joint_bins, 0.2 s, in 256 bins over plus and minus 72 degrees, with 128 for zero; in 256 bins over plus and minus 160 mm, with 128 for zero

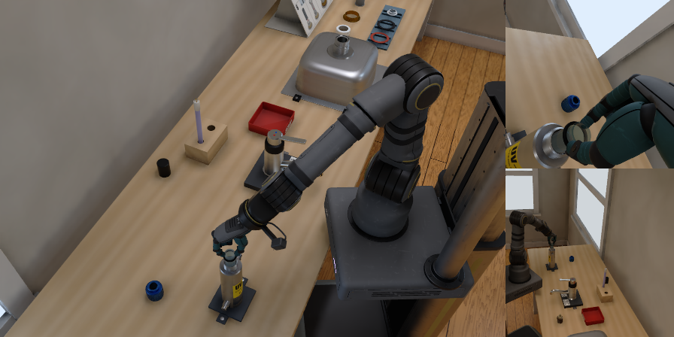R joints -56 -4 -30 129 -40 25 56, 427 144 220, 0 0 -100, 100 4 0, 11, tips 13 22 104, 13 53 105, 5 38 53. Torso joints 538. Base. Camera 397 707 1138, -2 -66 -75, -100 3 1

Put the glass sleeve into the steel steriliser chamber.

129 131 128 130 124 124 133 0 128 128 128 128 128 128 128 128 128 128 128 128 128
